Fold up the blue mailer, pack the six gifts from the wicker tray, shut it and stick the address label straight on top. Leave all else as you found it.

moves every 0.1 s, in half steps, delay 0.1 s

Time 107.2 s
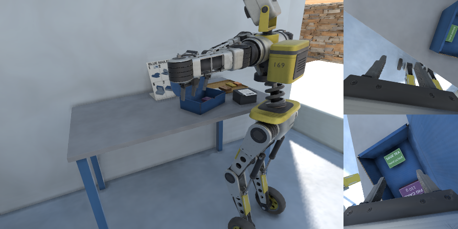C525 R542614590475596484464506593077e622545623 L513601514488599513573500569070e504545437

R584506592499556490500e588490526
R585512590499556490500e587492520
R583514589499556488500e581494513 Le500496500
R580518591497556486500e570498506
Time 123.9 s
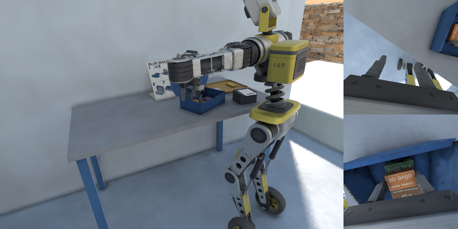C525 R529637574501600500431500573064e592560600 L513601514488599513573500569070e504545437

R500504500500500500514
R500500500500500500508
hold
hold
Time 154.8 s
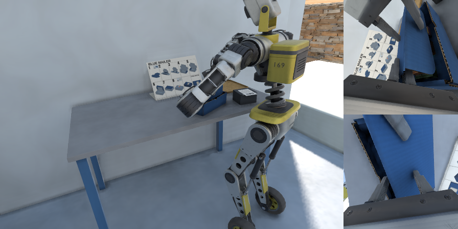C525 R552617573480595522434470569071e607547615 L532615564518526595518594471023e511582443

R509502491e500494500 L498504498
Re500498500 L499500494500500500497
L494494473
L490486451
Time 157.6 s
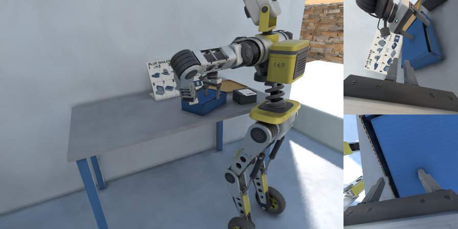C525 R554625570499600502431498573084e608553615 L524602537519526595518594471016e509540431

R500428500
R500410500
R500410500e504448502
R498412500e502446500
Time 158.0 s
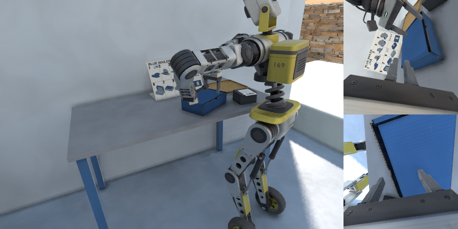C525 R555610570499600501431498572084e609544617 L524602537519526595518594471016e509540431

R498418500
R500450500
R500484500
R500500500
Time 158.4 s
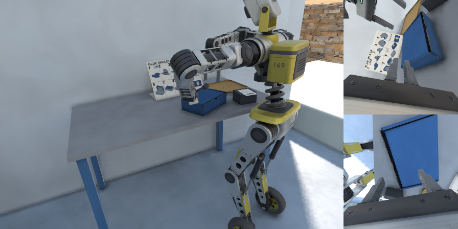C525 R554597570499600502431498572084e609538616 L524602537519526595518594471016e509540431

R500500500
R502500502500500500465 L496500502498496496514
R509500507500506500500 L468506517486480477500
R517502512498510500464 L447510532475466460500
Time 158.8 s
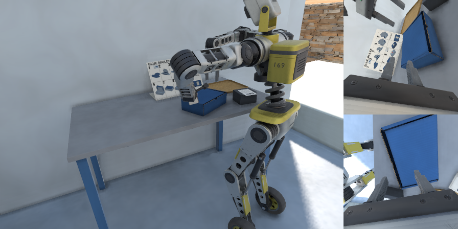C525 R555596571499600501432498574049e610538617 L521602539515529595527591468030e509541430

R517502512498510500500 L458508524479472466500
R513500507498508500500 L479504510487486483500
R510500505500506500500 L490502503493494491500
R510500505500506500500 L492502501495494494500
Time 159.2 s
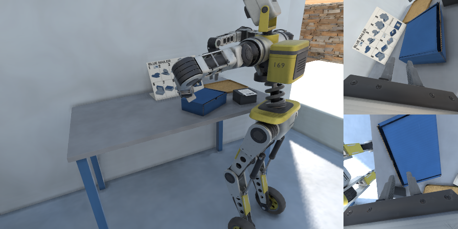C525 R558597573499600501438499578030e614538619 L515603542508538592547580463030e510545429

R509500507500506500500 L492502501495494494500
R509500507500506500500 L494502501497494494500
R509500507500506500500 L492502501497494494500
R510500505500506500500 L492502501495494494500
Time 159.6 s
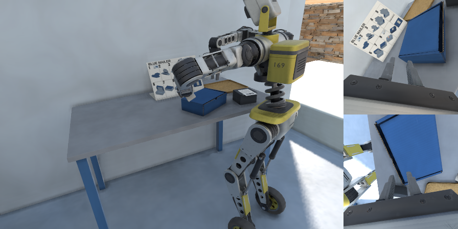C525 R560597574499600500441499581030e616539620 L513604542506540591552577463030e510546429

R510500505500506500500 L494500501495494494500
R510502505498506500500 L492500499495494494500
R509502507498506500500 L490500499495492494500
R509500507500506500500 L494502501495492494500e486474517
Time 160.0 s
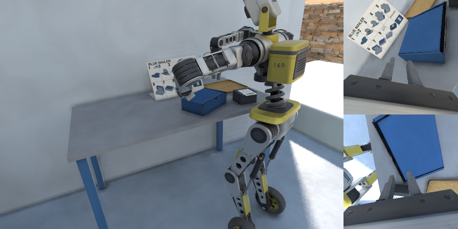C525 R563596575499600500445500584030e619538621 L511603542504544590559571462030e510546429

R510500505500506500500 L498504504495494494500e461414561
R510502505500506498500 L501504508493494493500e477464528
R509498509500508500500 L499500512493492493500e491492513
R536502519502528500500 L494500499484484477500e487456529
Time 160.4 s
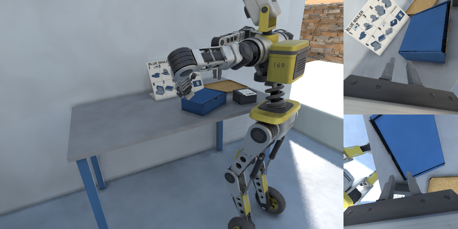C525 R565597577499600500451500587030e621539622 L510604543502548588566565462030e506539434

R573502540504554500500 L487502489469472461500
R596506554504572500500 L488502481460462452500
R600508555502578500500e615498518 L497502470454460448500
R598510555494578499500e630506507 L506498456452460448500
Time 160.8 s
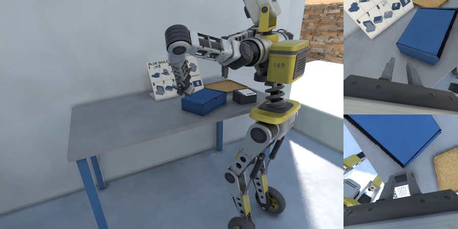C525 R583598587499600503495497600030e642539627 L509605539502569572589532467030e505514449

R595512560482576496500e649518495 L516496451452462450500e534410553
R595516566482574498500e652520479 L524494450452462450500e529442531
R592514570492572503500 L525496444447460445500e521466512
R568510576511566511500 L525494448446460449500e508488503
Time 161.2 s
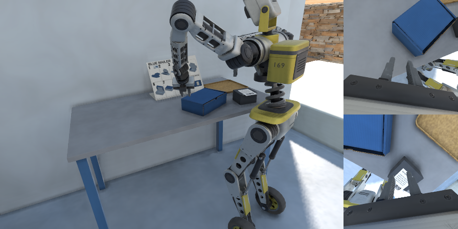C525 R603601601497600493549508587030e674542623 L513603528515587546599487492030e511500456

R533506585531558517500 L524494456448460453500e494510499
R506502569531540515500 L517496463447456459500e486514505
R499500532515518507500 L511498469447450467500e484514517
L500500474455446492500e498496518
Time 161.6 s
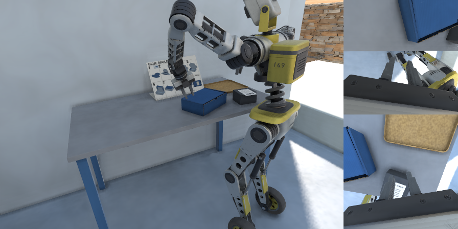C525 R607602614488599512573501569030e685544618 L517602520532593518587463534030e509502458

L490500477468446523500e522464522
L473498488482454545500e537444533
L456496502496468550500e542442548
L449496512504478547500e536454551
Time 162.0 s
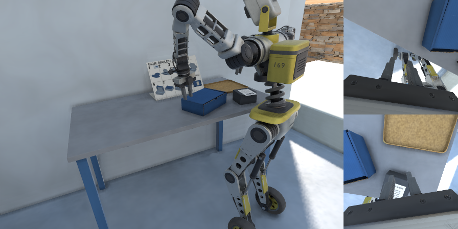C525 R607602614488598512573500569030e685544618 L510602517498599511575495566030e516493465

L467496509505486531500e521474532
hold
L498500500
hold
